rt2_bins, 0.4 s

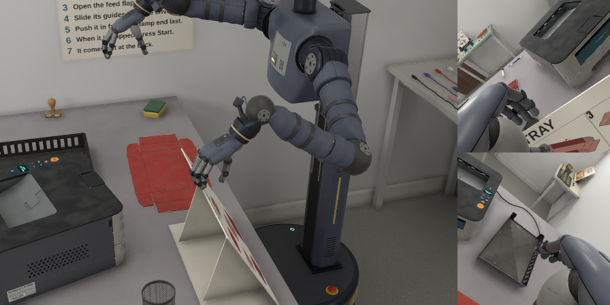R 604 -87 415, 0 0 -100, 100 0 0, 96, tips 15 -12 123, 21 106 124, 4 106 125, -13 107 122, -28 104 102. L 497 488 290, 7 0 -100, -100 -1 -7, 42, tips 15 -19 124, 21 -75 125, 4 -75 125, -12 -76 122, -28 -77 109. Base. Camera 894 1785 1176, -28 -81 -51, -95 31 3

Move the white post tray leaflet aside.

0 128 128 128 128 128 128 0 128 128 128 128 128 128 128 128 128 128 128 128 128 128 128 131 128 118 128 131 128 143 128 128 128 128 128 128 128 128 128 128 128 128 128 128 128 128 128 128
